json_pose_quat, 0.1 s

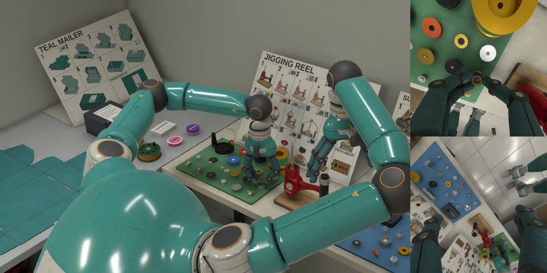R 482 -156 254, 1 0 -100, -90 43 0, 126, tips 0 -75 146, 12 74 147, -12 74 147. L 537 179 30, 0 0 -100, 47 -88 0, 13, tips 0 15 145, 12 -16 146, -12 -15 146. Base. Camera -536 -1011 1153, 51 69 -52, 77 -63 -8
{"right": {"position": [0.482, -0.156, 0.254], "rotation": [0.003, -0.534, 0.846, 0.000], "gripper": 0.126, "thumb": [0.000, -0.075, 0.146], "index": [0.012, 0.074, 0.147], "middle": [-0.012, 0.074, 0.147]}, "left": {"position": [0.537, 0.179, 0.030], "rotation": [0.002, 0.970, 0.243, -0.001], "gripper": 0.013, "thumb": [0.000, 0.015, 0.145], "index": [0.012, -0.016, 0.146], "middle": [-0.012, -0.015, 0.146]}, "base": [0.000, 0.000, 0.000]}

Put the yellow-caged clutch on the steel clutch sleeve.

{"left": {"position": [0.538, 0.179, 0.050], "rotation": [0.001, 0.964, 0.266, 0.001], "gripper": 0.000, "thumb": [0.000, 0.005, 0.141], "index": [0.012, -0.009, 0.144], "middle": [-0.012, -0.008, 0.144]}}
